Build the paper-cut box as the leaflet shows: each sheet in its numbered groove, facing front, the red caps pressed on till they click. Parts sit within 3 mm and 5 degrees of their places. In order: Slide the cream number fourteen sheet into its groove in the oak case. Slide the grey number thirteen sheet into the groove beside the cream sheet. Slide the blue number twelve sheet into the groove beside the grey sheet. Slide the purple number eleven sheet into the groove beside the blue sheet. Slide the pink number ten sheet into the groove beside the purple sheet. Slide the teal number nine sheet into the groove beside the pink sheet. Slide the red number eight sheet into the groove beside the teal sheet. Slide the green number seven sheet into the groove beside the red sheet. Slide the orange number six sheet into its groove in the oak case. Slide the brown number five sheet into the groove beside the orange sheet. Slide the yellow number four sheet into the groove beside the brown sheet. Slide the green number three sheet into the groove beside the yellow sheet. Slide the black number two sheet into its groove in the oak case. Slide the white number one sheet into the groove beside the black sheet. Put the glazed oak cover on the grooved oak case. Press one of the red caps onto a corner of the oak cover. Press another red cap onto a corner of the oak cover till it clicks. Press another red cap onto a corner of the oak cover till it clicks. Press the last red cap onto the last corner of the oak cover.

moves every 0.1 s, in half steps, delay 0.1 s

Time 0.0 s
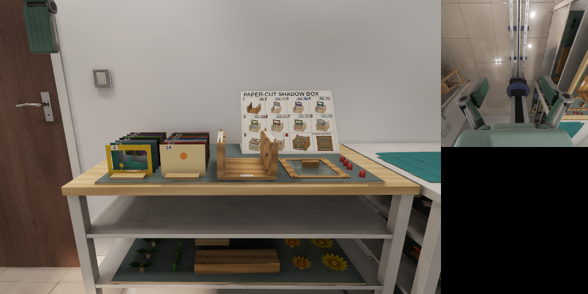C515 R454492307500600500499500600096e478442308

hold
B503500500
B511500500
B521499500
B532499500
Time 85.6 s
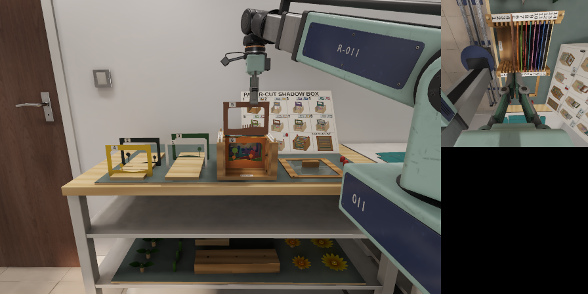C515 R529513447500600500502500600001e537464425

R500506500
R500514500
R500526500
R500540500
R500564500
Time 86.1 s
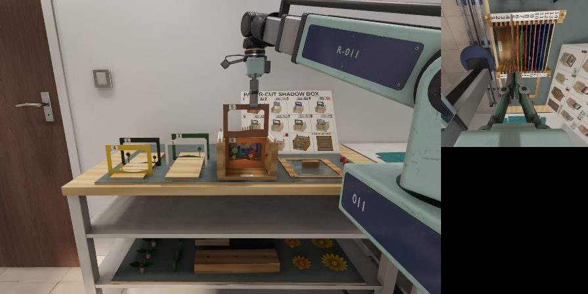C515 R529517447500600500502500600001e538467425

R500588500
R500604500
R500606500
R499586498
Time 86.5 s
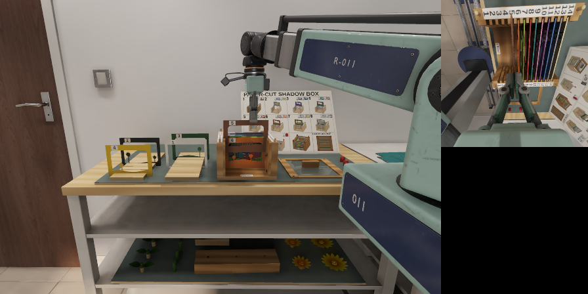C515 R528530447500600500502500600001e538477424

R499562498
R500534500
R502518499500500500515
hold
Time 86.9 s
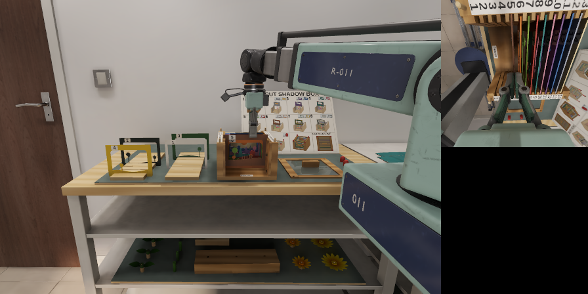C515 R528541447500600500502500600001e538487424

R500502500
hold
hold
hold
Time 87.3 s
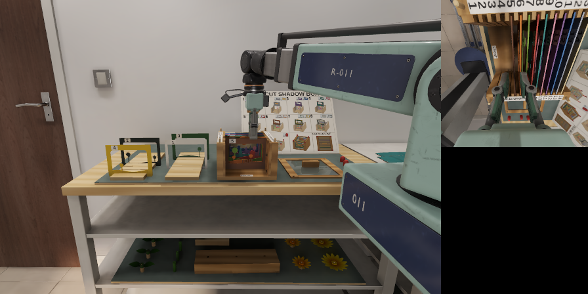C515 R528541447500600500502500600021e538487424

R489472499
R473446498
R439444496
R407462494
R380482492
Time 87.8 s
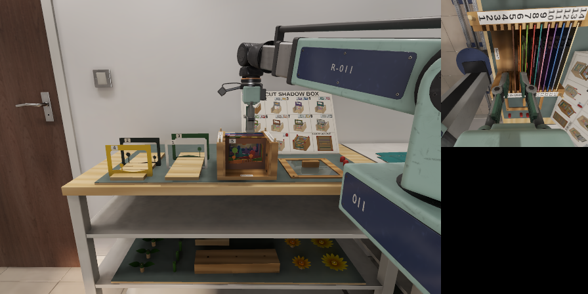C515 R523534446500600500502500600021e531481424

R370494492
R369498490
R367500491
R366500490
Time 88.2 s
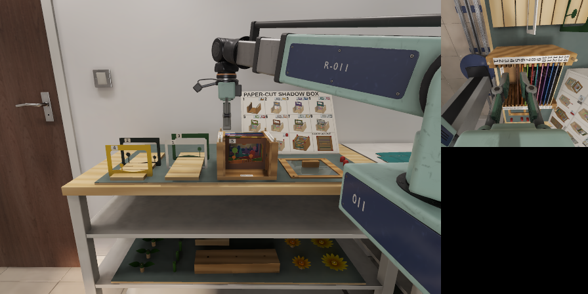C515 R501533445500600500502500600021e512480424

R366500490
R367500491
R367500491
R367500491
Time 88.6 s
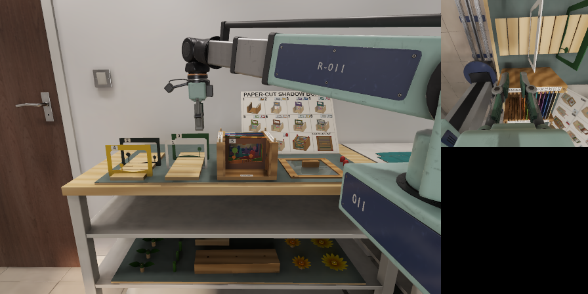C515 R479532444500600500502500600021e492480424

R367500491
R369500490
R369500490
R367500491
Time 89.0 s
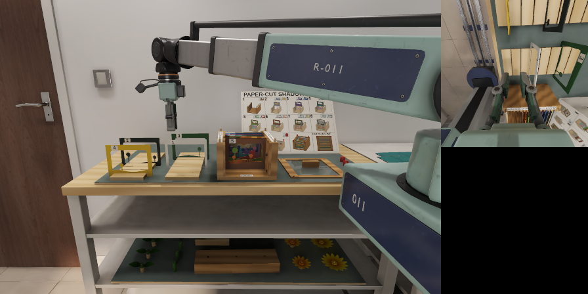C515 R456532442500600500502500600021e471479424

R370504492
R388522493
R414540493
R448540495
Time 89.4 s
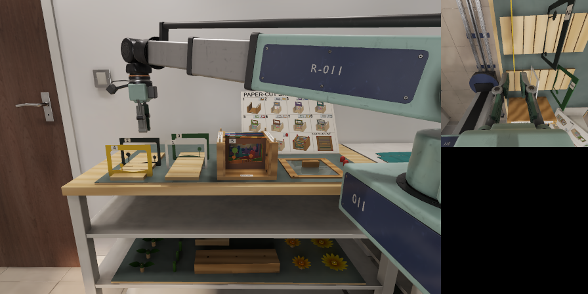C515 R436534441500600500502500600021e453482425

R476528498
hold
hold
hold
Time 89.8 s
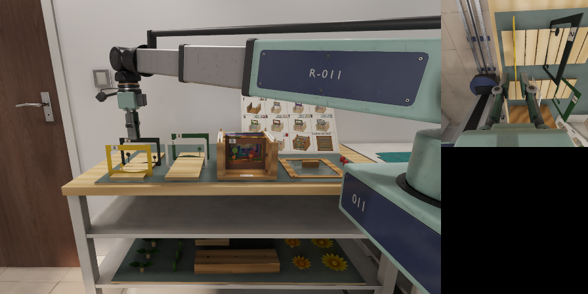C515 R431539440500600500502500600021e450485425

hold
R500500500
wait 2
R497516500
R497530500
R497542500
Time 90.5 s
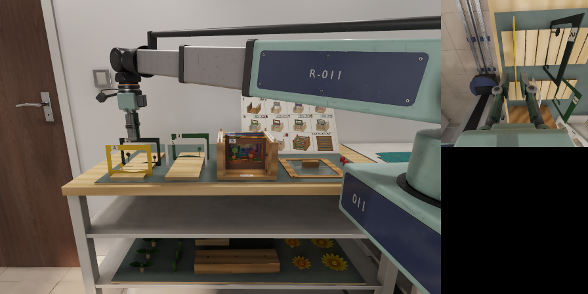C515 R431541440500600500502500600021e450486424

R497542500
R500530500
hold
hold
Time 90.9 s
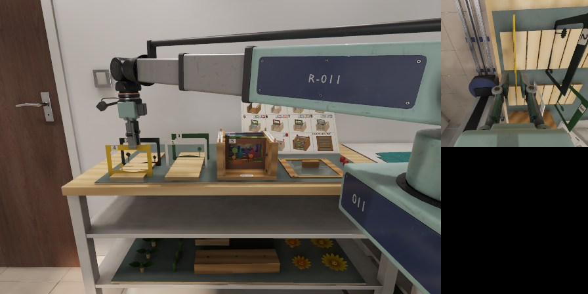C515 R431546440500600500502500600021e450491424

R500502500500500500479
hold
hold
hold
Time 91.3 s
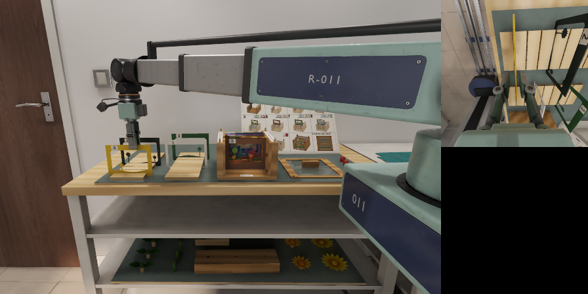C515 R431547440500600500502500600010e450491424

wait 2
R500494500
R500466500
R500432500
R500398500
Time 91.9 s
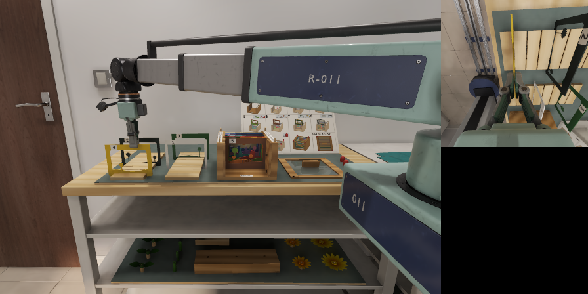C515 R431544440500600500502500600001e450487424

R500378500
R506370501
R518372501
R548388501
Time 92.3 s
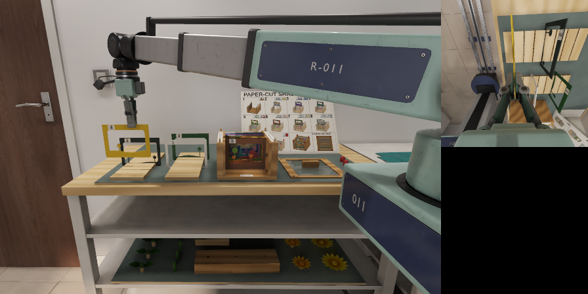C515 R431524440500600500502500600001e451469425

R580410502
R608442503
R625470505
R632490504
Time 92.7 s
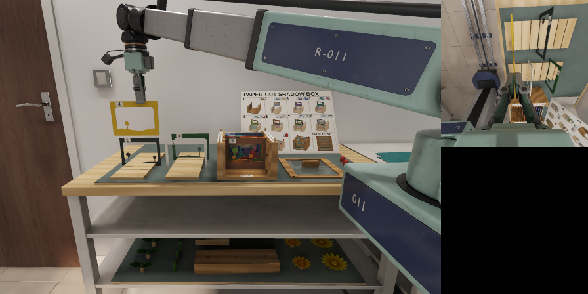C515 R442510441500600500502500600001e460460425

R635498505
R635500505
R636502506
R636500506
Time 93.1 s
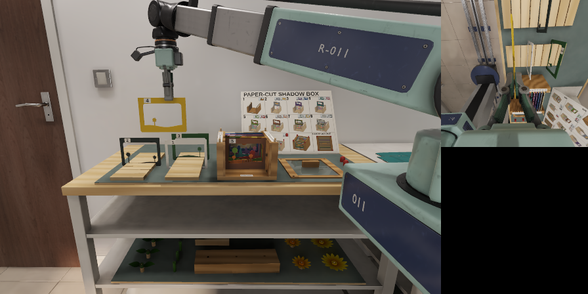C515 R464509441499600500502500600001e481459424

R636500506
R635500505
R635500505
R636500503
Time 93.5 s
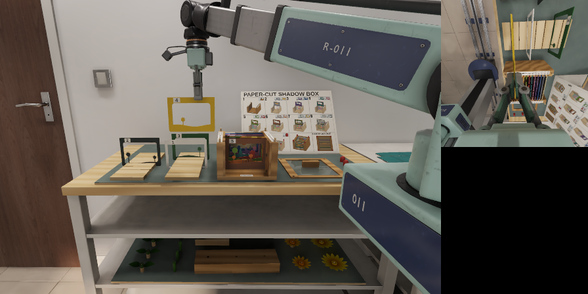C515 R490509443499600500502500600001e507460423

R636500503
R635500505
R632502504
R618514505
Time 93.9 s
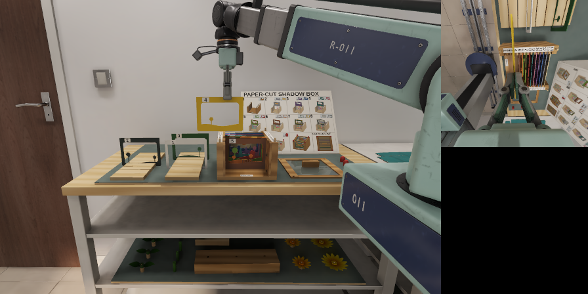C515 R513509443499600500502500600001e527461422

R598526503
R562526502
R531518501
hold
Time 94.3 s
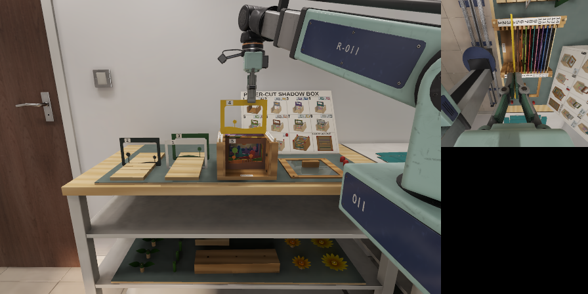C515 R527512444499600500502500600001e537463422

hold
R500502500
hold
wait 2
R500506500
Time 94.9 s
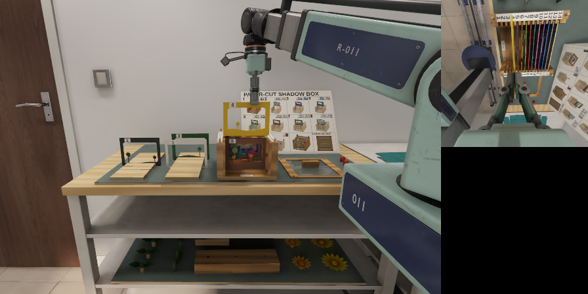C515 R528513444500600500502500600001e538464422

R499514498
R499526498
R499540498
R500564500
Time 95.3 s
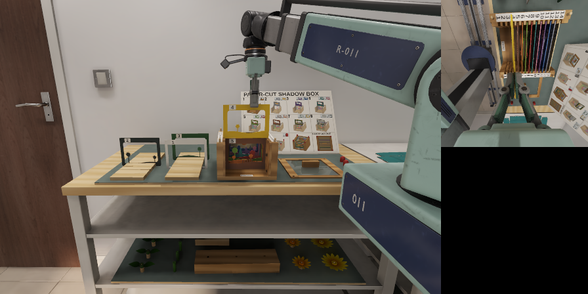C515 R528516444500600500502500600001e537466422

R500588500
R500602500
R500604500
R500586500
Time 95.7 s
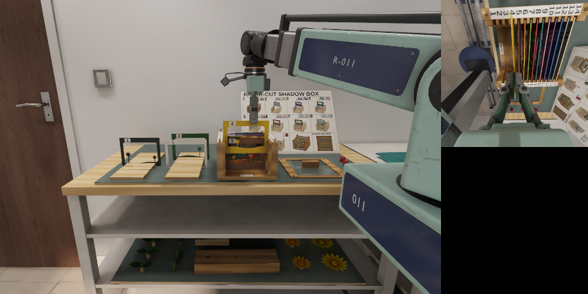C515 R528533444500600500502500600001e538481421

R500562500
R500536500
R500518500500500500515
hold
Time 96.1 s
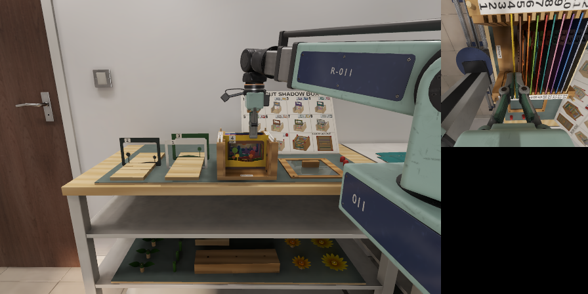C515 R528541444500600500502500600001e538487421

hold
hold
hold
hold
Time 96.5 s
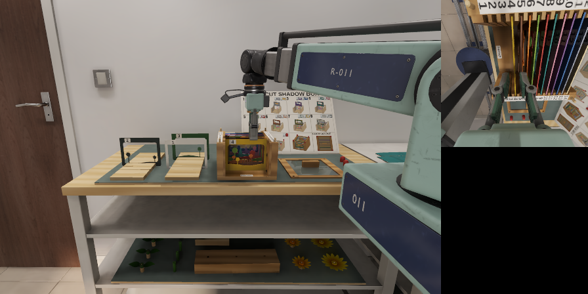C515 R528541444500600500502500600021e538488421

R490470507
R478446517
R449444539
R425464560
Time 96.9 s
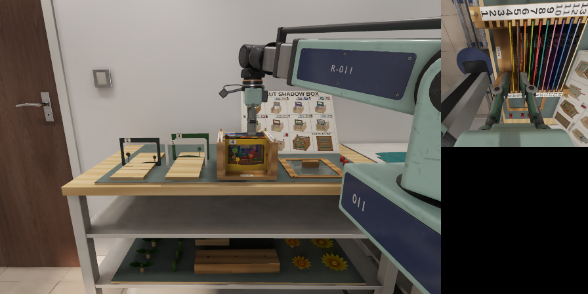C515 R525535446500600500502500600021e535482424

R405484576
R397494582
R392498583
R392498583
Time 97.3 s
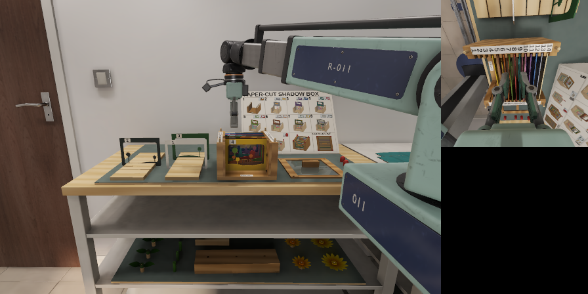C515 R511533458500600500502500600021e524480434

R394500585
R394500585
R394502585
R395504581
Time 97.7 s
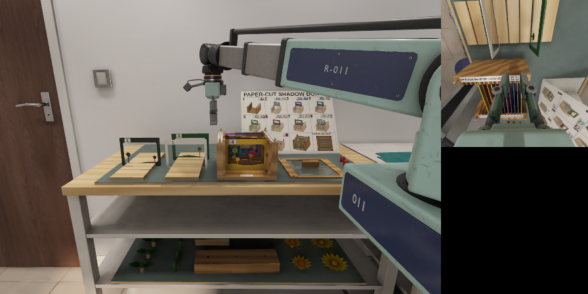C515 R491533474500600500502500600021e503479452

R413522570
R430540554
R457540533
R479526516
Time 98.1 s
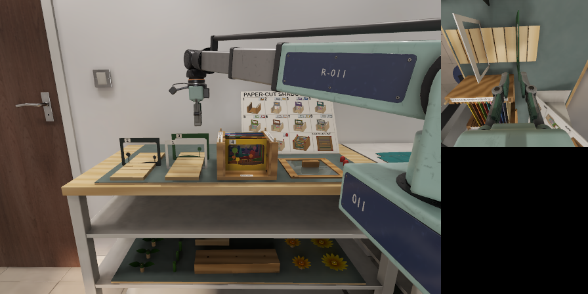C515 R478537484500600500502500600021e491483463

R494510505
R500504500
hold
hold
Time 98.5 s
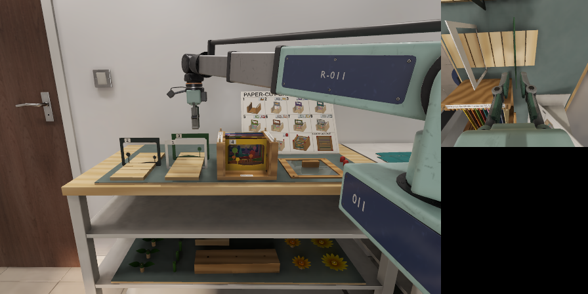C515 R477539484500600500502500600021e490485463

hold
R500516500
R500530500
R500542500
R500540500
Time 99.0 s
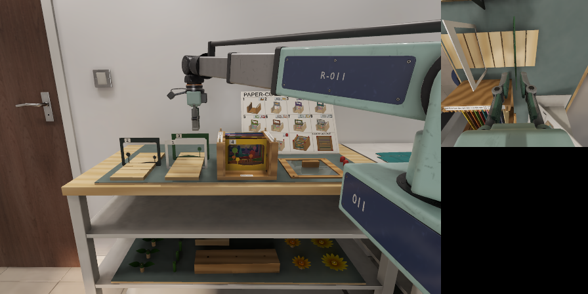C515 R477541484500600500502500600021e490486463

R502528499
hold
hold
R500502500500500500479
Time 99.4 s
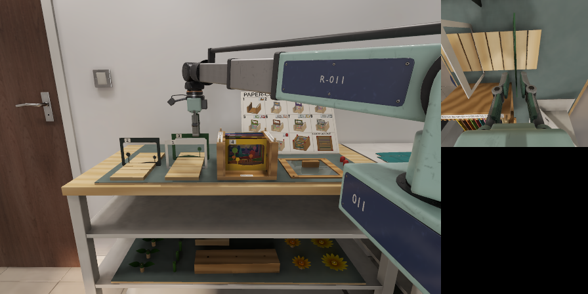C515 R477546484500600500502500600021e490491463

hold
hold
hold
hold
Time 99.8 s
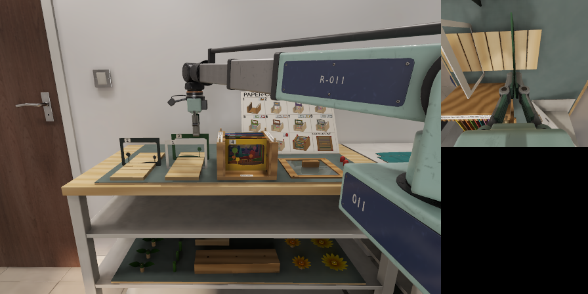C515 R477546484500600500502500600001e490491463

hold
R500494500
R500466500
R500430500
R500396500
R502374499
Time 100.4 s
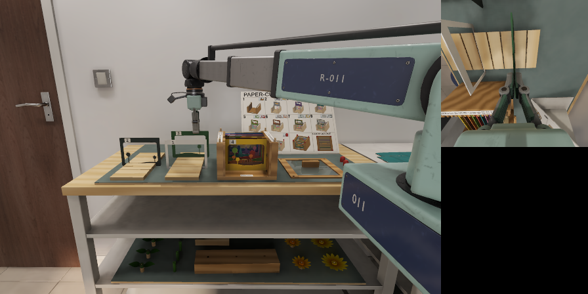C515 R477542484500600500502500600001e490487463

R506366495
R517368487
R542388465
R567414443
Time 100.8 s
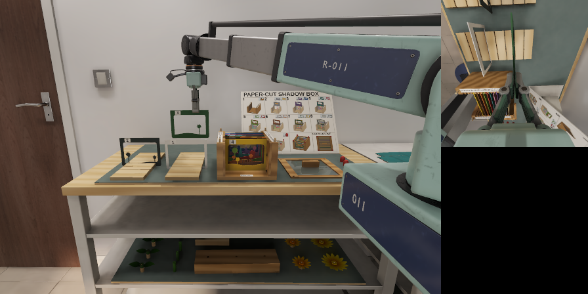C515 R479518483500600500502500600001e493464461

R590448423
R601474415
R606492411
R607500410
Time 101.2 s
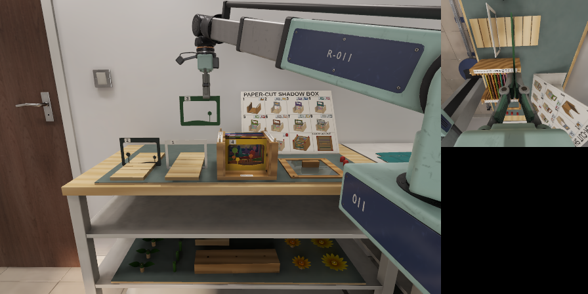C515 R493509471500600500502500600001e507459448

R607502410
R607502410
R607500410
R606502411
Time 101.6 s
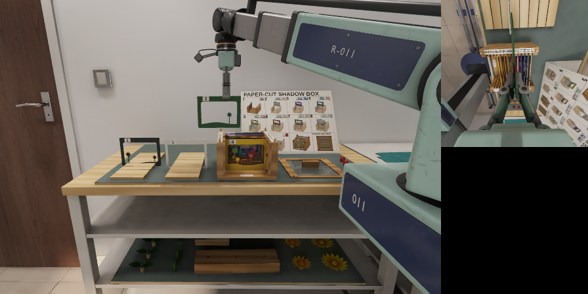C515 R511509455500600500502500600001e524460432

R595514420
R577524433
R550526457
R524518479
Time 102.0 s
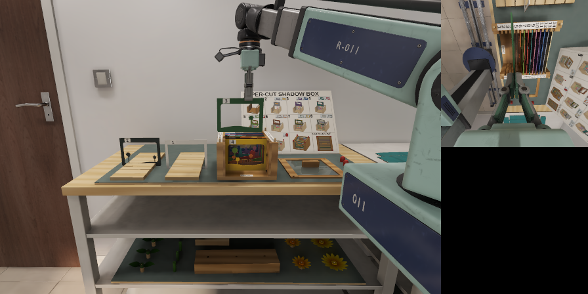C515 R525511443500600500502500600001e535462422

R508510494
hold
hold
hold
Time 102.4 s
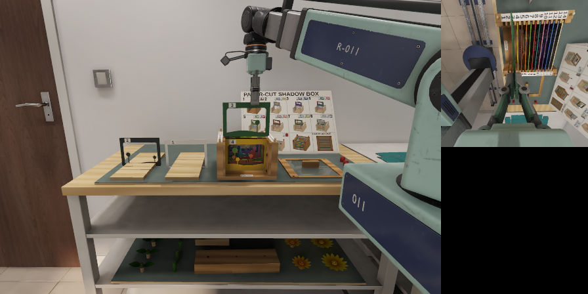C515 R529513441500600500502500600001e538464419

hold
R500506500
R502514499
R503526500
R503540500
R500564500
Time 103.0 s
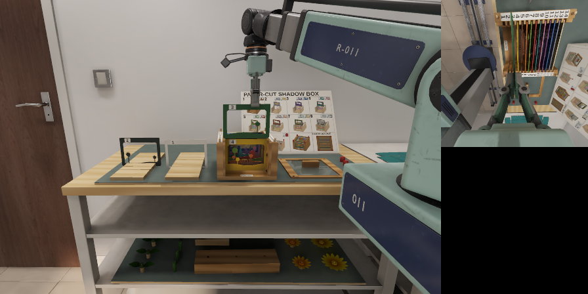C515 R529515441500600500502500600001e538466419

R500588500
R500604500
R500606500
R500586500
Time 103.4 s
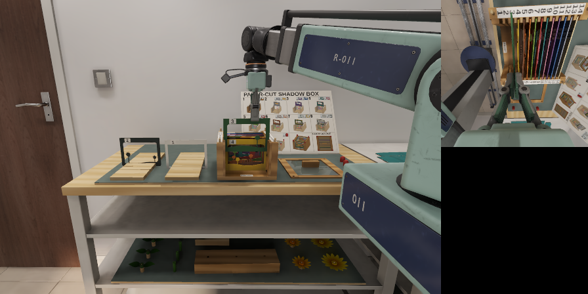C515 R529528441500600500502500600001e538477419

R500562500
R500534500
R500518500500500500515
hold
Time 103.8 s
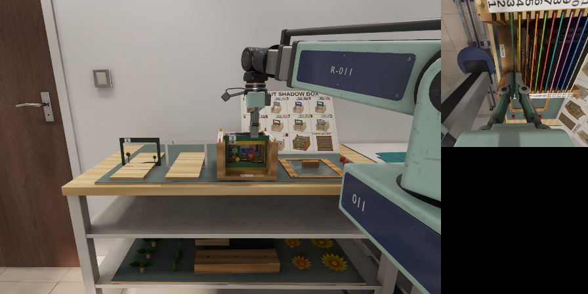C515 R529541441500600500502500600001e538487418

hold
hold
R500500500
hold
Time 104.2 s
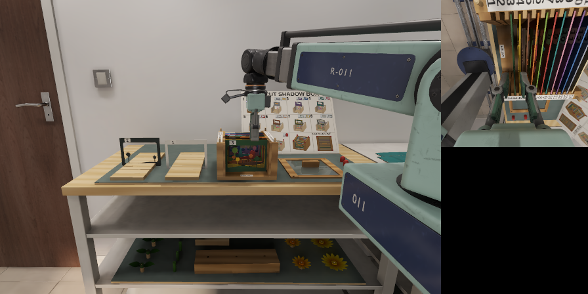C515 R529541441500600500502500600021e538488418

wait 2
R490470503
R473446508
R438444518
R404464526
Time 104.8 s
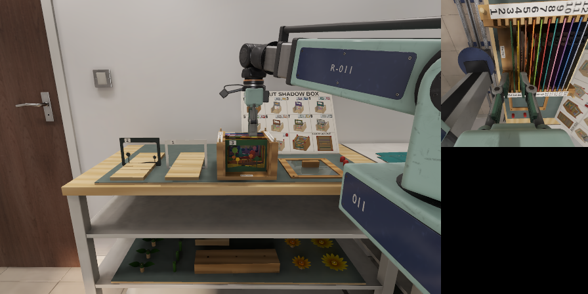C515 R525535442500600500502500600021e535482420

R380484532
R370494535
R368498536
R368500536
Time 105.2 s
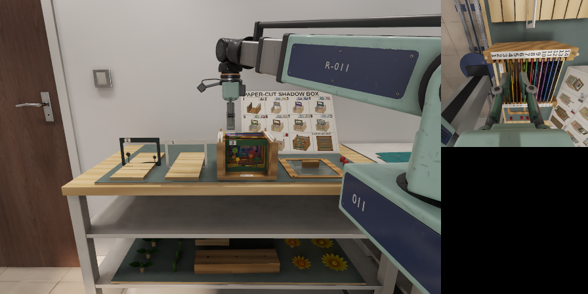C515 R504532448501600500502500600021e516480427

R368500536
R368500536
R368500536
R367500534
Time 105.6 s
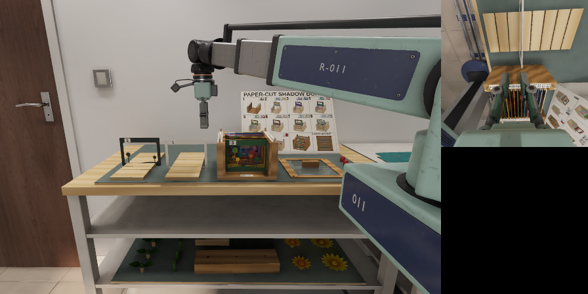C515 R482532454501600500502500600021e496480434

R368500536
R368500536
R367500537
R368500536
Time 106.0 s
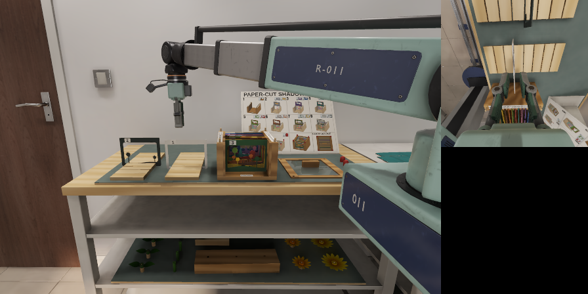C515 R463532459501600500502500600021e481479439

R367500534
R372504533
R389522530
R413540524
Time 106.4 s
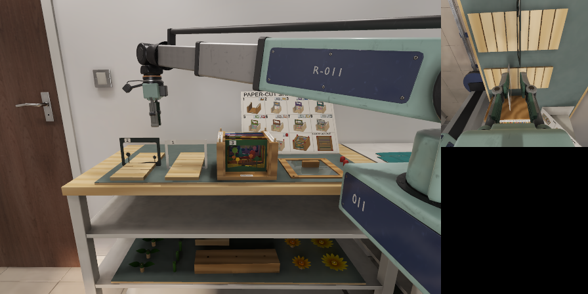C515 R439533465501600500502500600021e455480448

R448540515
R475526507
hold
R499504498
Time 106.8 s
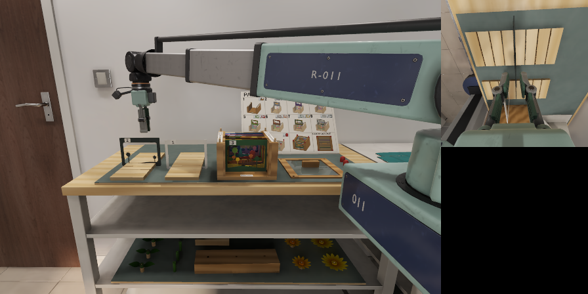C515 R432538467500600500502500600021e449484450

R500504500
hold
hold
hold
R498514501
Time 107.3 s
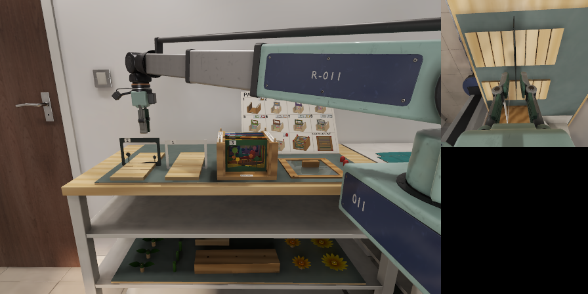C515 R432539467500600500502500600021e449485450

R497530500
R496542501
R497542500
R498528501
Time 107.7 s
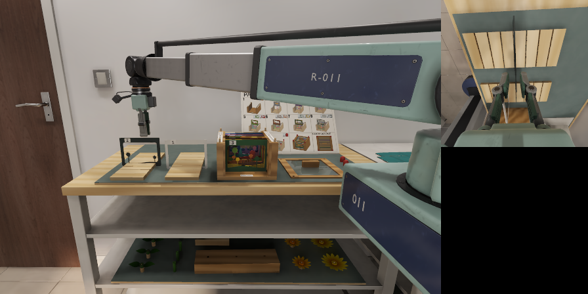C515 R431544467500600500502500600021e449490450

hold
hold
R500500500500500500479
hold
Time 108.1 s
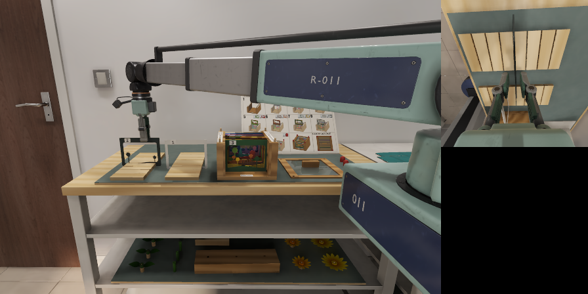C515 R431546468500600500502500600021e449491450

hold
hold
hold
hold
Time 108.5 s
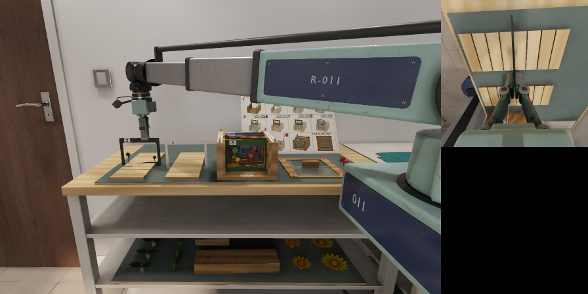C515 R431546467500600500502500600001e449491450

R500496500
R500466500
R500432500
R500396500
R502376499
